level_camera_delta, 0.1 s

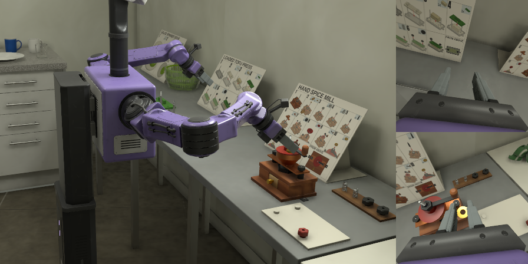R 321 591 1622, 74 66 16, 21 0 -98, 26. L 54 545 2308, 65 67 36, 49 0 -87, 52. Base. Camera 784, 1 32 95, 100 -3 0

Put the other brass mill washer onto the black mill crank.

R510468568500484500474 L500500500500500500500 B500500500
